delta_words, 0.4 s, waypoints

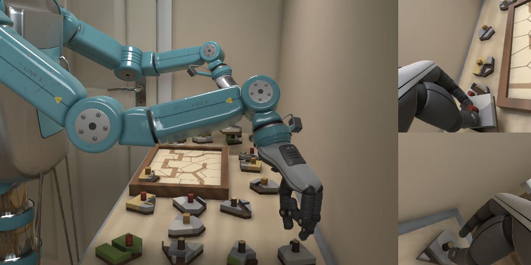R 165 307 603, 0 100 -1, 43 0 -90, 11, tips 16 28 124, 15 65 125, 6 43 75. L 101 263 1208, 0 100 1, -65 -1 76, 2, tips 15 -34 125, 16 -58 126, 7 -44 70. Base. Camera 377, 0 24 97, 100 -2 0

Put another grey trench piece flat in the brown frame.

R right 0 close 1t500501500i500500500m500500500 L left 57 up 2 near 106 ccw 26 close 2t501496499i501504499m500500500 B500500500
